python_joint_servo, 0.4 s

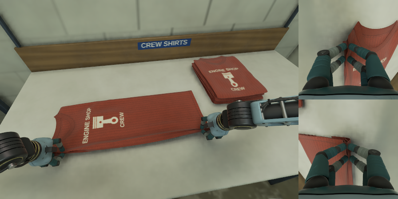R joints -43 116 9 132 51 -42 -103, 402 -300 34, 36 0 -93, -93 0 -36, 0, tips 18 -11 128, 19 6 126, -19 10 130, -19 -7 131. L joints 81 86 -109 134 -130 59 61, 392 300 35, 36 0 -93, 93 0 36, 1, tips 18 7 130, 19 -10 131, -19 -14 130, -19 4 130. Torso joints 679. Base. Head -9 49. Camera 130 -12 576, 65 -10 -75, -15 -99 0
right.servo_j([-0.749, 2.017, 0.156, 2.308, 0.898, -0.737, -1.796])
right.gripper.move(0.000)
right.move_thumb(0.018, -0.011, 0.128)
right.move_index(0.019, 0.006, 0.126)
right.move_middle(-0.019, 0.010, 0.130)
right.move_ring(-0.019, -0.007, 0.131)
left.servo_j([1.413, 1.495, -1.903, 2.340, -2.275, 1.025, 1.060])
left.gripper.move(0.001)
left.move_thumb(0.018, 0.007, 0.130)
left.move_index(0.019, -0.010, 0.131)
left.move_middle(-0.019, -0.014, 0.130)
left.move_ring(-0.019, 0.004, 0.130)
torso.move(0.679)
base.move(0.000, 0.000, 0.000)
head.move(-0.152, 0.851)

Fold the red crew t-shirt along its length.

right.servo_j([-0.761, 2.018, 0.147, 2.318, 0.892, -0.745, -1.788])
right.move_thumb(0.018, 0.010, 0.116)
right.move_index(0.019, -0.021, 0.106)
right.move_middle(-0.019, -0.029, 0.101)
right.move_ring(-0.019, 0.033, 0.099)
left.servo_j([1.399, 1.500, -1.911, 2.351, -2.284, 1.031, 1.067])
left.gripper.move(0.000)
left.move_thumb(0.018, -0.020, 0.112)
left.move_index(0.019, 0.032, 0.098)
left.move_middle(-0.019, 0.025, 0.102)
left.move_ring(-0.019, -0.034, 0.098)
